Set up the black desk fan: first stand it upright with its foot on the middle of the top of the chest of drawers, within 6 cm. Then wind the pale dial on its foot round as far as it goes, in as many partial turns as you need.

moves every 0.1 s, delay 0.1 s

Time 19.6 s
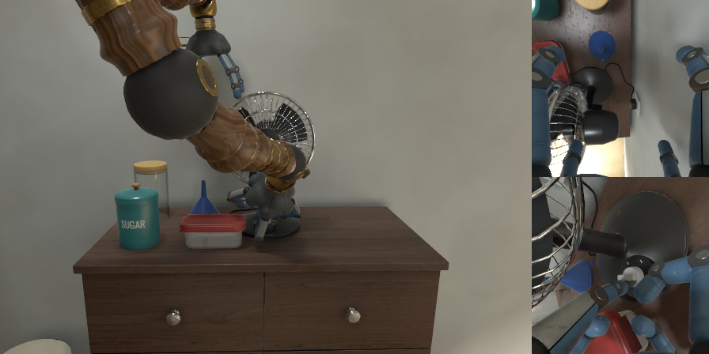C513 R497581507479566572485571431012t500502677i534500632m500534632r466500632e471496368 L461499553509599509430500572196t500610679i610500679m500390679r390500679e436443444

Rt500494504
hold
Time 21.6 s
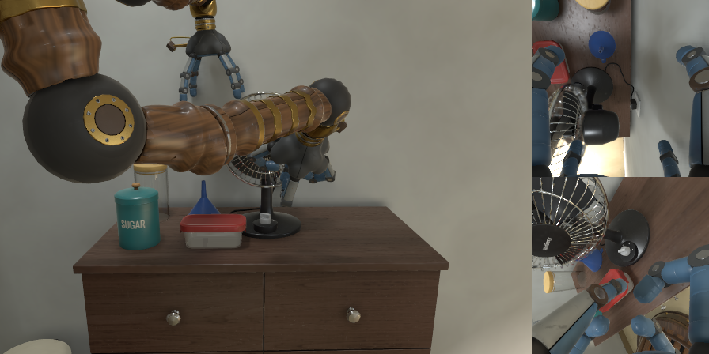C513 R512547473479566572484571431014t500500678i534500632m500534632r466500632e455504345 L461499553509599509430500572196t500610679i610500679m500390679r390500679e436443445

hold
R498499499
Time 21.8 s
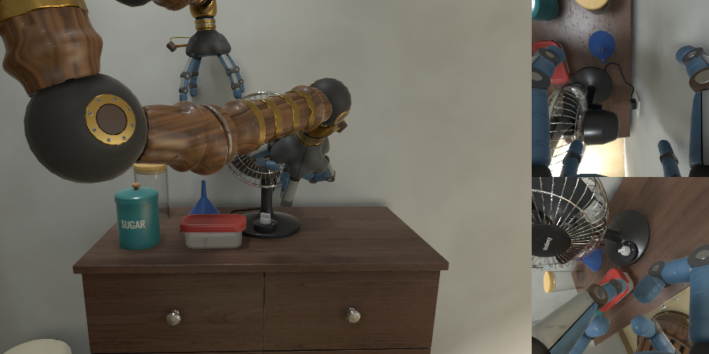C513 R512547473479566572484571431014t500500678i534500632m500534632r466500632e455504345 L461499553509599509430500572196t500610679i610500679m500390679r390500679e436443445

hold
R499499500
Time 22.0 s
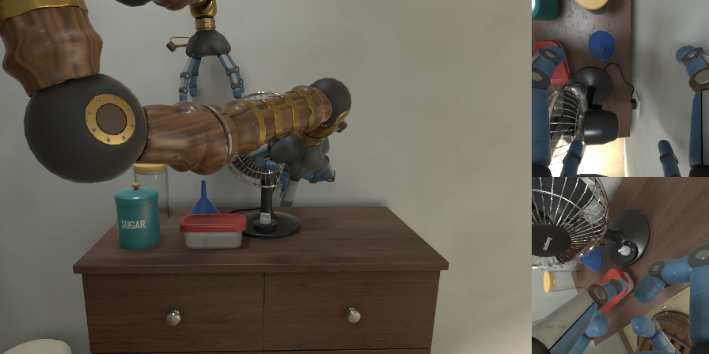C513 R512547473479566572485571431014t500500678i534500632m500534632r466500632e455504345 L461499553509599509430500572196t500610679i610500679m500390679r390500679e436443445

R499499501
hold
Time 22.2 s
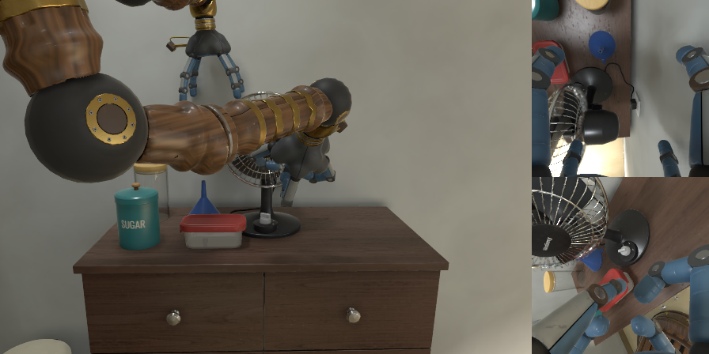C513 R512547473479566572485571431014t500500678i534500632m500534632r466500632e455504345 L461499553509599509430500572196t500610679i610500679m500390679r390500679e436443444

hold
hold
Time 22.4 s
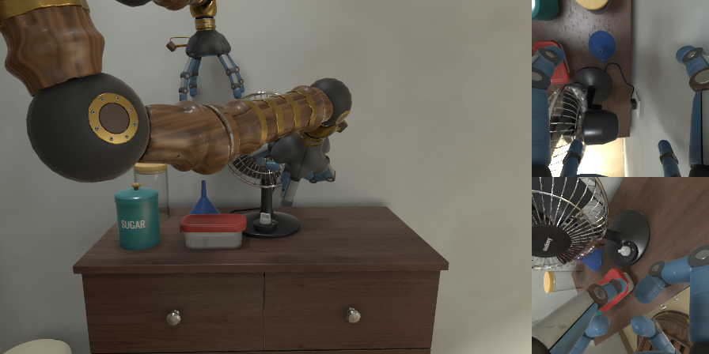C513 R512547473479566572485571431014t500500678i534500632m500534632r466500632e456504345 L461499553509599509430500572196t500610679i610500679m500390679r390500679e436443445

hold
hold
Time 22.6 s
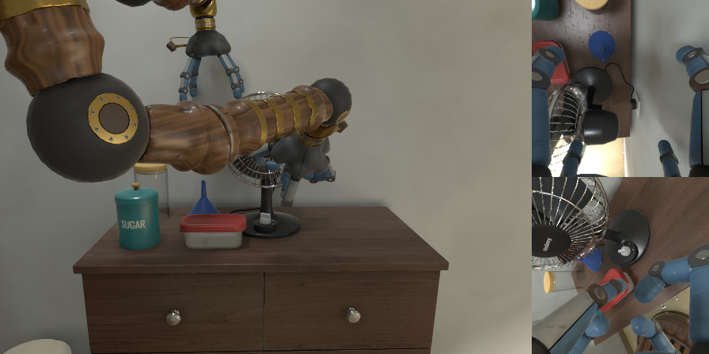C513 R512547473479566572484571431014t500500678i534500632m500534632r466500632e456504345 L461499553509599509430500572196t500610679i610500679m500390679r390500679e436443445

hold
hold
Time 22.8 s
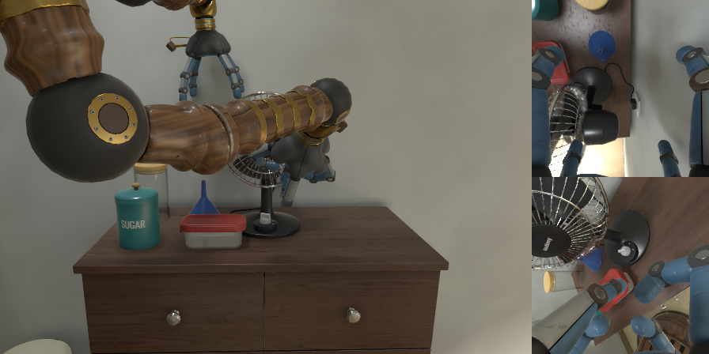C513 R512547473479566572485571431014t500500678i534500632m500534632r466500632e456504345 L461499553509599509430500572196t500610679i610500679m500390679r390500679e436443445

hold
hold
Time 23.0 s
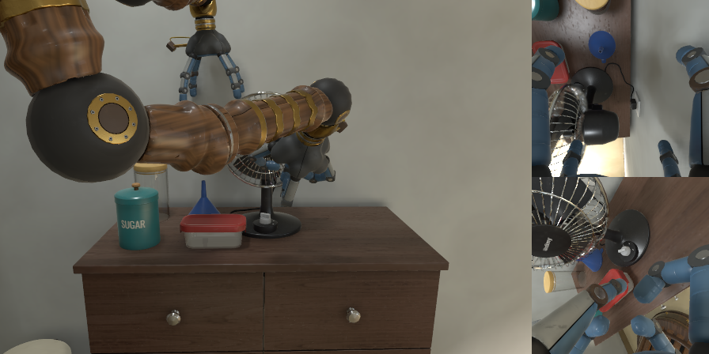C513 R512547473479566572484571431014t500500678i534500632m500534632r466500632e456504345 L461499553509599509430500572196t500610679i610500679m500390679r390500679e436443445

hold
hold
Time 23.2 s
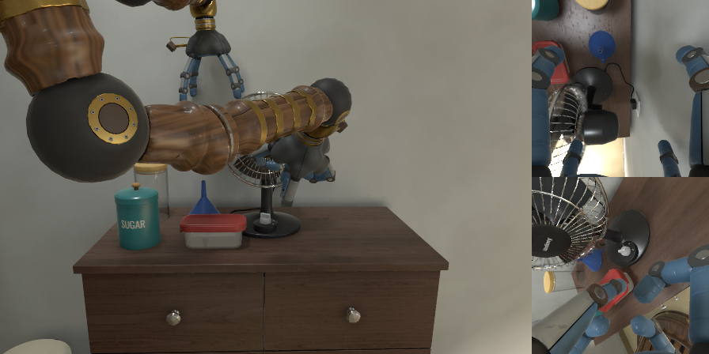C513 R512547473479566572484571431014t500500678i534500632m500534632r466500632e456504345 L461499553509599509430500572196t500610679i610500679m500390679r390500679e436443445

hold
hold
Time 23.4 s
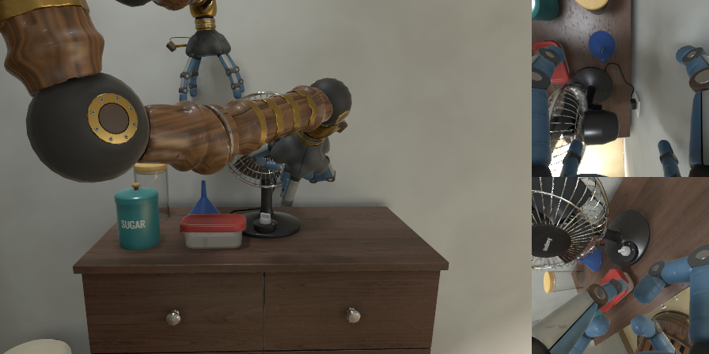C513 R512547473479566572484571431014t500500678i534500632m500534632r466500632e456504345 L461499553509599509430500572196t500610679i610500679m500390679r390500679e436443445

hold
hold
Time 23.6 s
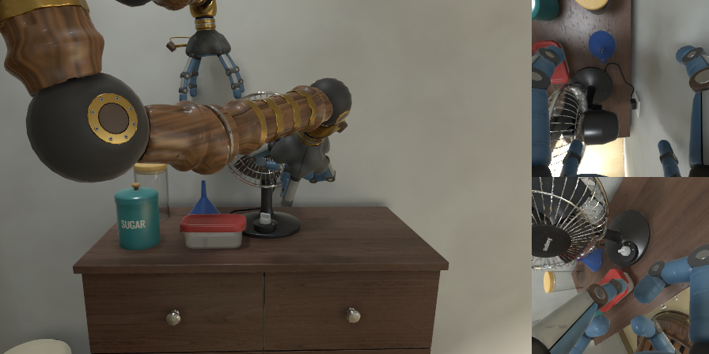C513 R512547473479566572484571431014t500500678i534500632m500534632r466500632e456504345 L461499553509599509430500572196t500610679i610500679m500390679r390500679e436443445

Rt500496503i501500504m500501504r499500504
Rt500472510i510500523m500510523r490500523
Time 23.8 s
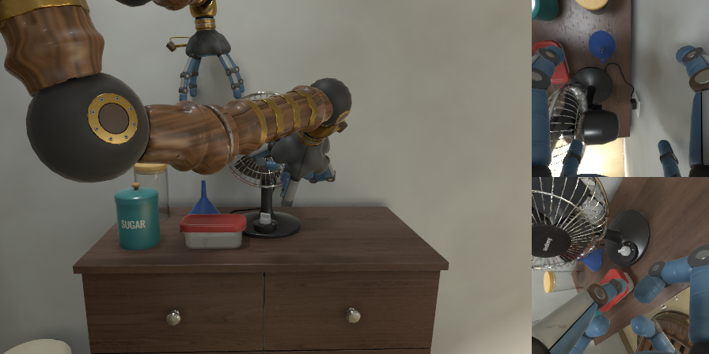C513 R512547473479566572484571431015t500500679i534500632m500534632r466500632e456504345 L461499553509599509430500572196t500610679i610500679m500390679r390500679e436443445

Rt500433511i537500543m500537543r463500543
Rt500407501i564500542m500565542r435500542
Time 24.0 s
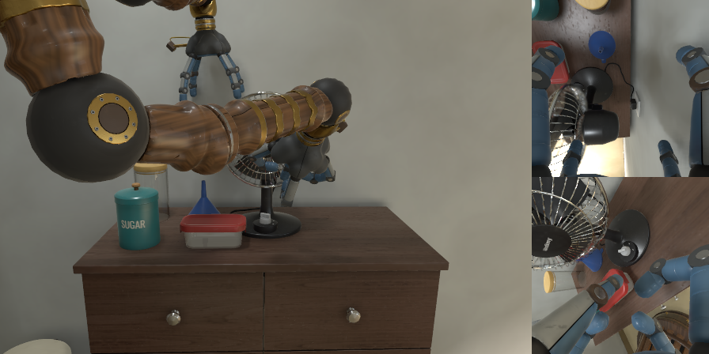C513 R512547473479566572484571431035t500484686i539500646m500538646r462500646e456504345 L461499553509599509430500572196t500610679i610500679m500390679r390500679e436443445

Rt500423492i564500523m500564523r436500523
Rr459500505
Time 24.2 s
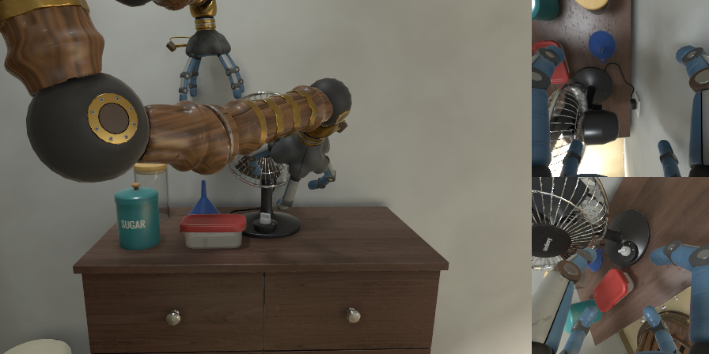C513 R512547473479566572484571431140t500421689i581500679m500581679r419500679e456504345 L461499553509599509430500572196t500610679i610500679m500390679r390500679e436443445

Rt500483493i517500498m500517498r484500498
Rt500491496i506500499m500506499r494500499
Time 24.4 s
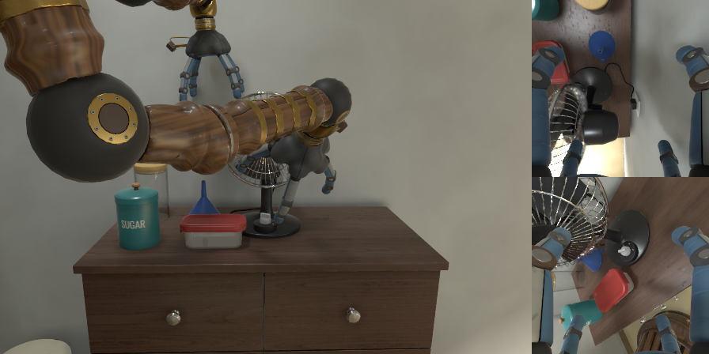C513 R512547473479566572484571431190t500396682i606500680m500606679r394500679e456504345 L461499553509599509430500572196t500610679i610500679m500390679r390500679e436443445

hold
hold
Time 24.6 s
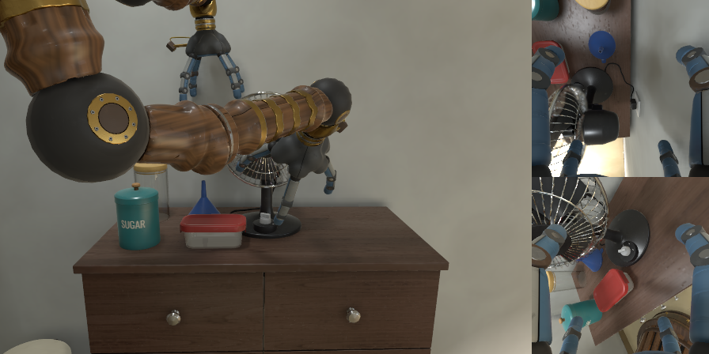C513 R512547473479566572484571431195t500391679i610500679m500609679r391500679e456504345 L461499553509599509430500572196t500610679i610500679m500390679r390500679e436443445

hold
Rt500501500
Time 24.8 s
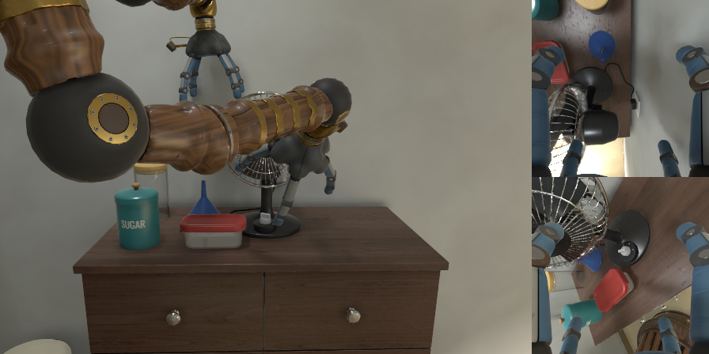C513 R512547473479566572484571431195t500389679i610500679m500610679r390500679e456504345 L461499553509599509430500572196t500610679i610500679m500390679r390500679e436443445

hold
hold
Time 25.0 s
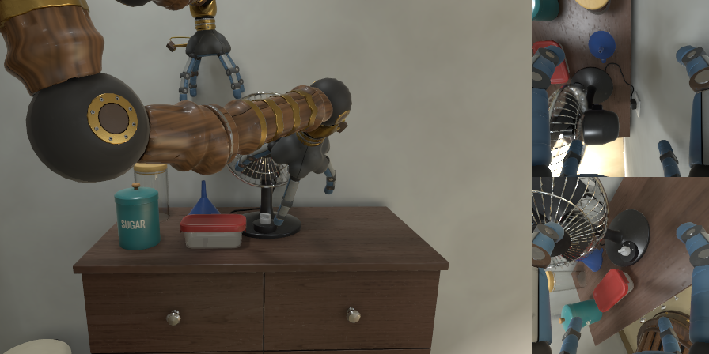C513 R512547473479566572484571431195t500390679i610500679m500610679r390500679e456504345 L461499553509599509430500572196t500610679i610500679m500390679r390500679e436443445

hold
hold
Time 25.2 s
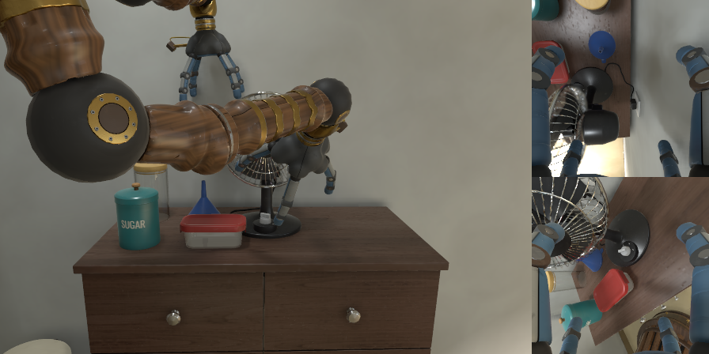C513 R512547473479566572484571431195t500390679i610500679m500610679r390500679e456504345 L461499553509599509430500572196t500610679i610500679m500390679r390500679e436443445

hold
hold
